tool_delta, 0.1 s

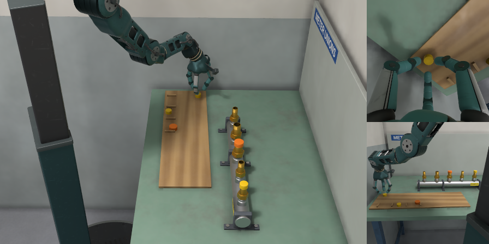R 63 1089 1706, 0 100 0, -96 0 -28, 35, tips 0 -26 152, 22 13 153, -22 13 152. Base. Camera 1960, 0 60 80, 100 0 0

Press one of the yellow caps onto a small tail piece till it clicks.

R501500504t500500500i500500500m500500500 B500500500
